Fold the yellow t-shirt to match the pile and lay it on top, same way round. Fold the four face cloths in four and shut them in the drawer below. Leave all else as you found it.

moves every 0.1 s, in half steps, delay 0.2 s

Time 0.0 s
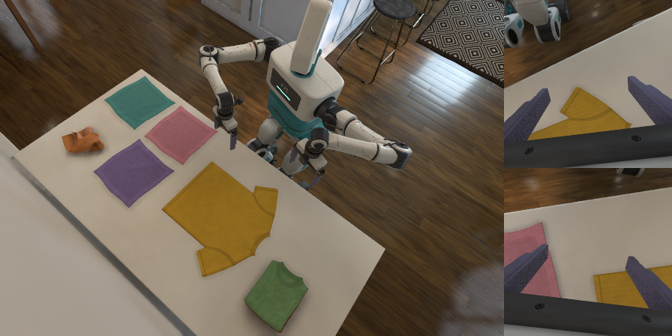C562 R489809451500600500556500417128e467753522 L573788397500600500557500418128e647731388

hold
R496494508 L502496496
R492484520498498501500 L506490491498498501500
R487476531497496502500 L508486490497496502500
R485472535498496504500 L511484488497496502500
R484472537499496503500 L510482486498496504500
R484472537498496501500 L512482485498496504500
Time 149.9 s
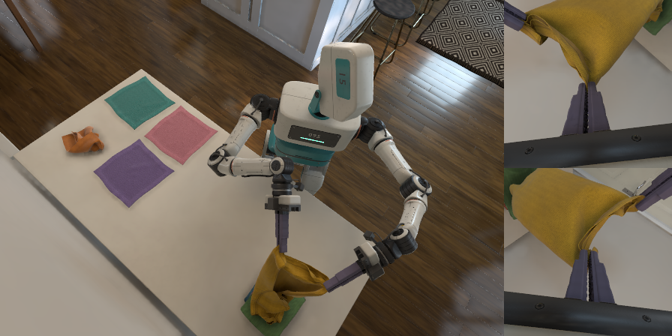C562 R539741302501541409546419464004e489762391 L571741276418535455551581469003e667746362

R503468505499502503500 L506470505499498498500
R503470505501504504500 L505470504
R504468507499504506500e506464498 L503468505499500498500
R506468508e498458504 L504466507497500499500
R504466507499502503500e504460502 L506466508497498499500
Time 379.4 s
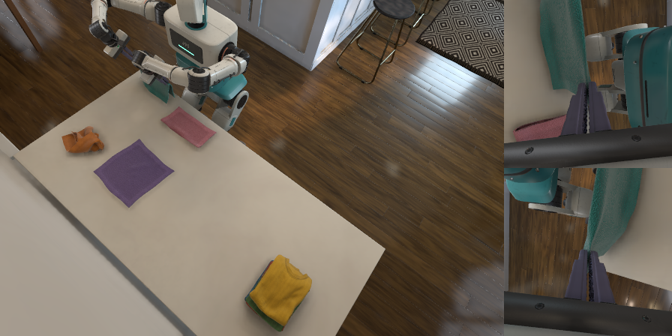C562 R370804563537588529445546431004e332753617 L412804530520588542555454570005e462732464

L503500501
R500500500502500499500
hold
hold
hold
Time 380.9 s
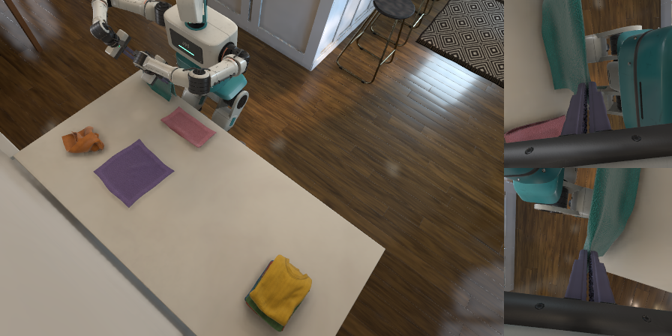C562 R371803564538588530445547431004e332753617 L413804531521588543555453569005e463732463

R496476498502498499500 L498474497502500499500
R497474499 L499474498e502486506
R498474497 L498476497
R498478497 L499478498
R499488498 L499486498
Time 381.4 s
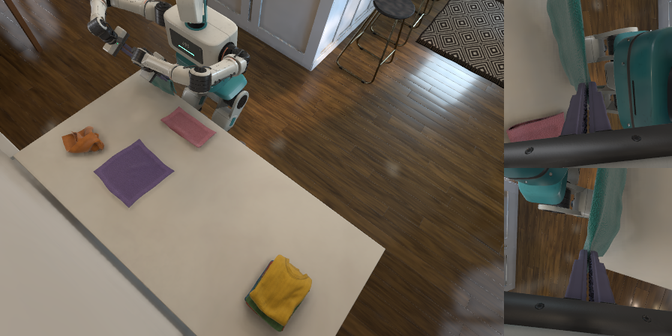C562 R370796563538587530446547431004e332752615 L412797530521588543555453569005e463729464

R500496500
hold
hold
L500500500
hold
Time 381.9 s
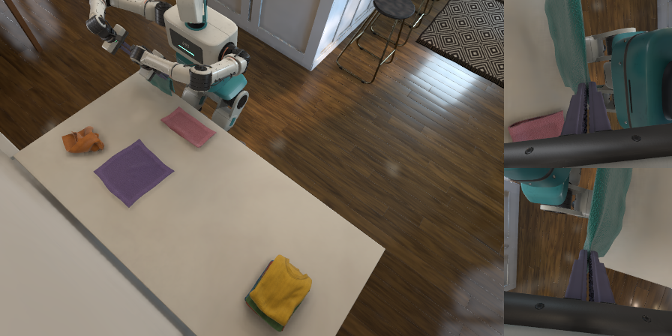C562 R370796563538587531446548431004e331751615 L412795530521588543555453569005e464728465

hold
hold
hold
hold
hold
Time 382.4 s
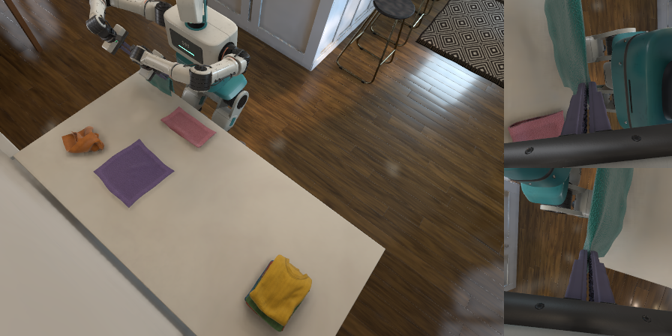C562 R370796563538587531446548431004e331751615 L412795530521588543555453569005e463728465

hold
hold
hold
hold
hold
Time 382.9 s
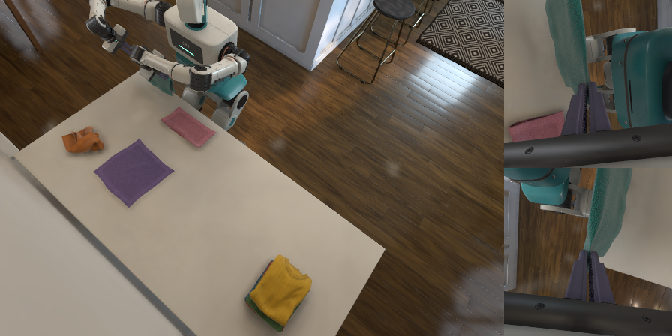C562 R370796563538587531446548431004e331751615 L412795530521588543555453569005e463728465

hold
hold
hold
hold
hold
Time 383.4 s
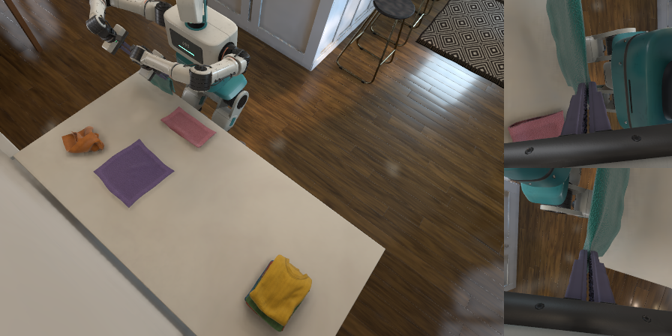C562 R370796563538587531446548431004e331751615 L412795530521588543555453569005e463728465

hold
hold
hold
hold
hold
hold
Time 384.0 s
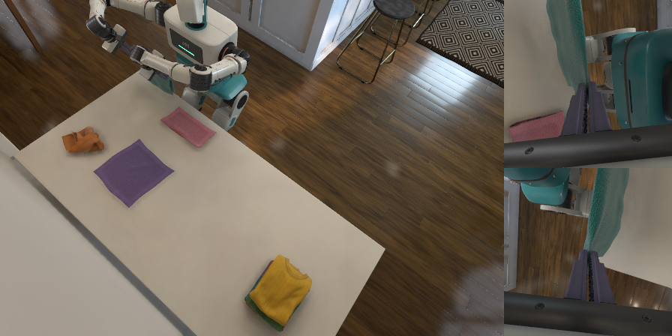C562 R370796563538587531446548431004e331751615 L412795530521588543555453569005e464728465

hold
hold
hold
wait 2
R498510497e501494497 L499510498
R496522493 L497522495502502499500
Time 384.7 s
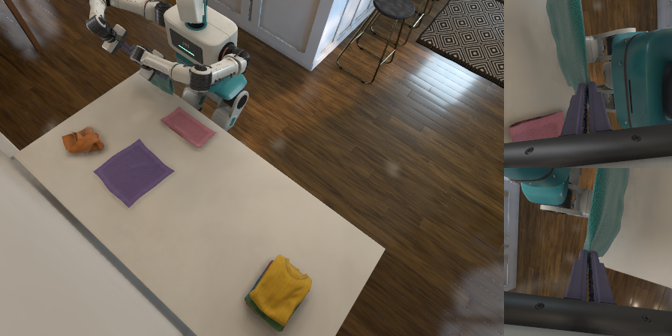C562 R370796563538587531446548431004e331751615 L412795530521588543555453569005e464728465

R492524491503500501500 L493526493
R490522490 L490524490501500497500
R490518485 L490518485502500496500
R486514483502500499500 L489514483503500498500
R485510481503500498500 L485510481503500498500
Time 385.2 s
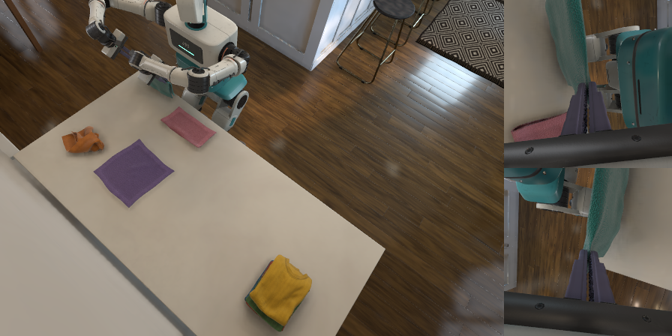C562 R368801560538587532446548431004e331752612 L410801527523587544554451568005e461732464

R484508480503500498500 L484508480
R484508480503500498500 L484508480503500498500
R484508480503500498500 L484508480
R483508478503500498500 L483508478503500498500
R483508478 L483508478
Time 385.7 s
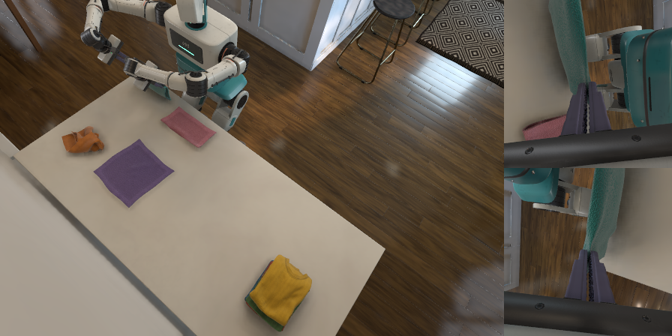C562 R364804555540585534447552433004e330753606 L405804522524585547553448567005e459737464

R484510480503500498500 L484512480503500498500
R484512480 L484514480503500498500
R484516480503498498500e500492476 L484516480503500498500
R484520480503498498500e501488473 L485520478502500496500
R485522478503500498500e501496473 L485522478502500496500
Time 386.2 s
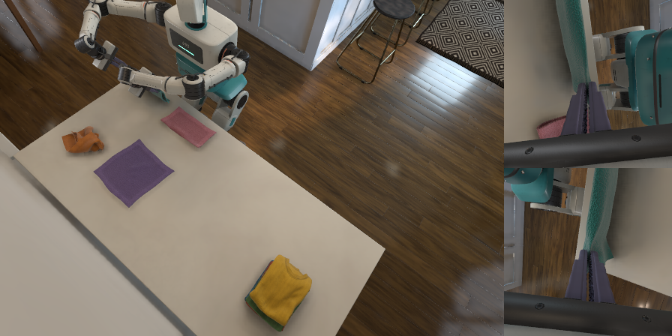C562 R359808548542583537449555434004e330753599 L400808516526583550552444565005e456742465

R484526480503500498500 L484526480503500498500
R484526480503500498500 L484526480503500498500
R485526481503500498500 L485526481503500498500
R486526483503500498500 L486526483503500498500
R486528483503500498500e504502473 L486528483505500497500
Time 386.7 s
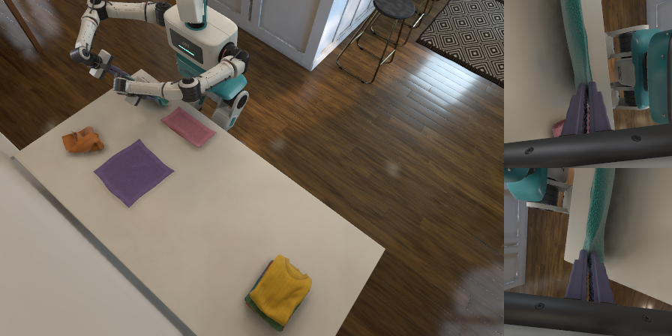C562 R355814543544581540450558436004e330754591 L396814510528581552551441563005e451748467

R486528483503500498500e505494468 L487528485
R486528483503500498500e505500472 L487528485503500498500
R489528483503500498500 L489528483502500496500
R490528485503500498500 L487528485502500496500
R488524486 L488526486
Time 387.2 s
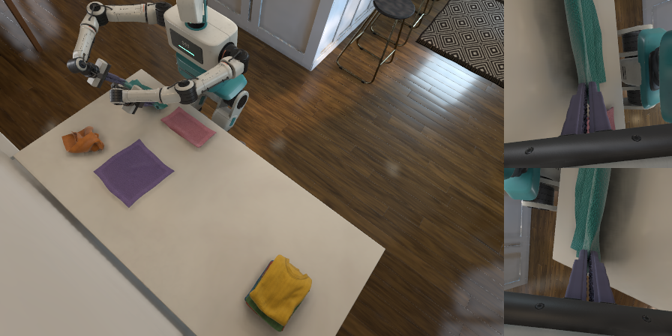C562 R351822538546578543452562439004e331756583 L392822505531578555549437561005e446756471

R489524488502500499500 L489526488502500499500
R489524488 L491524487
R489524488502500499500 L491524487502500499500
R491522487 L489522488
R492520488 L490522490
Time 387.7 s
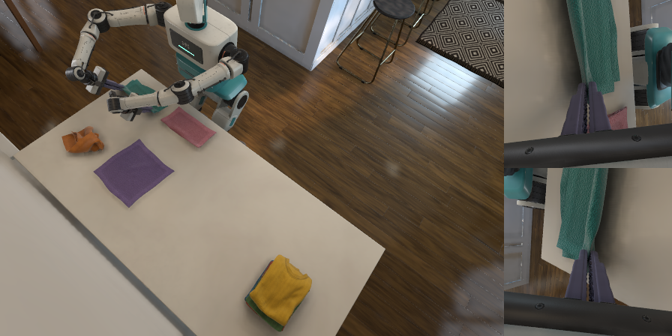C562 R348828535547577544452564439004e333760577 L390828502532577556548436560005e441763477

R496512493 L496512493
hold
hold
hold
R501500502502500499518 L500498500502498499517
